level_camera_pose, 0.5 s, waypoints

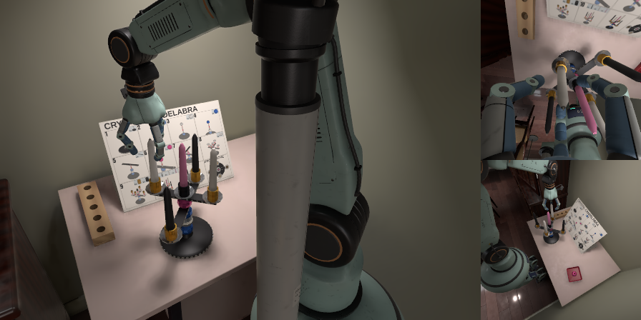R -197 446 634, 1 100 1, 98 -1 20, 58, tips 0 -37 147, 32 18 147, -32 18 147. Base. Camera 769, 4 59 80, 100 -7 0
R451611408501600501598499520058t500500500i500500500m500500500 B500500500

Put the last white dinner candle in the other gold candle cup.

R456596405502600501598498520059t500499500i501501500m499501500
